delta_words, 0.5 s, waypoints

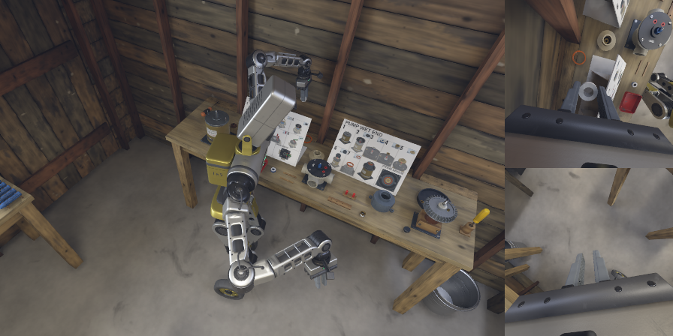R 284 1129 436, 14 94 -32, -91 0 -41, 17. L 319 1005 1443, 15 99 -8, -46 0 -89, 32. Base. Camera 1352, 2 75 67, 100 -2 0

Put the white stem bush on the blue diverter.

R right 0 L right 66 down 22 near 186 ccw 7 close 10 B500500500
